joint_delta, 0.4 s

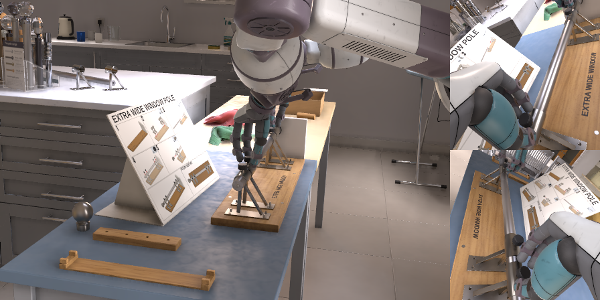R joints 125 67 -108 91 130 -56 -66, 716 -365 146, 2 6 -100, 26 96 7, 27, tips 21 34 153, 34 82 154, 9 81 154. L joints 141 46 -127 128 50 -40 67, 624 67 143, 5 -3 -100, -81 59 -6, 27, tips 21 -35 153, 34 -82 154, 9 -82 155. Torso joints 434. Base. Camera 93 1378 533, 40 -88 -26, -91 -42 3

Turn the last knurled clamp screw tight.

R465368528328551167097500t500500500i500500500m500500500 L430409593526475104940499t500499499i500499500m500500500 B500500500
